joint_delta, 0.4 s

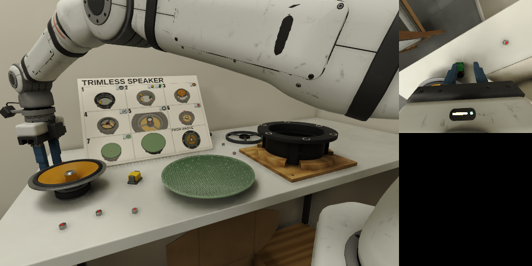R joints 0 67 44 0 70 -31, 801 -5 47, -1 0 -100, 51 -86 0, 38. Torso joints 495. Camera 174 239 276, 51 -82 -27, -85 -52 -2

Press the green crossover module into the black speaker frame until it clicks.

R500524493500484500500
